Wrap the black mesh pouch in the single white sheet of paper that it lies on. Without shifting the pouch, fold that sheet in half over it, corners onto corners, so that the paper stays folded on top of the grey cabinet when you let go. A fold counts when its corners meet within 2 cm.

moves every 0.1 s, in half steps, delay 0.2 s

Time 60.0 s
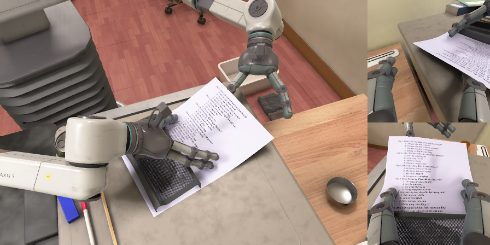C552 R493631340567562541556494417126t500424645i512574647m488575646e360605328 L530628357485549414403508521126t500575646i512426647m488426647e480612480

R511502512498492501500m500498501 L509496509
R504502507
R500502504500498500500 L499496503
Rt500502500m500498501
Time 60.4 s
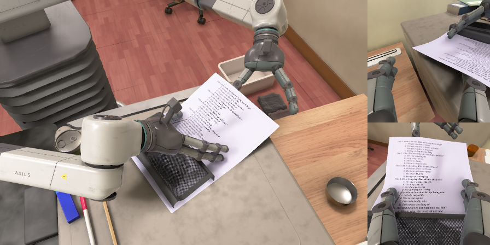C552 R497631343564562546562494422126t500424646i512574647m488575646e366602329 L534628359485549414403508521126t500575646i512426647m488426647e481611480

L498496501
R497502504m500497501
hold
Rt500502501
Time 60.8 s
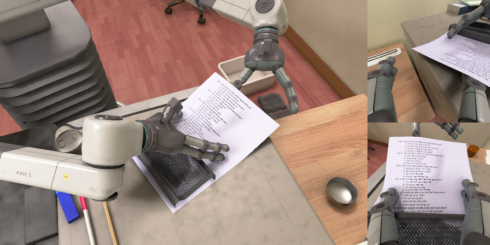C552 R497631343563562547563494422126t500424645i512574647m488575646e367602330 L534628359485549414403508521126t500575646i512426647m488426647e481611480

hold
Rm500496501
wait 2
Rt500503501
Rm500496502
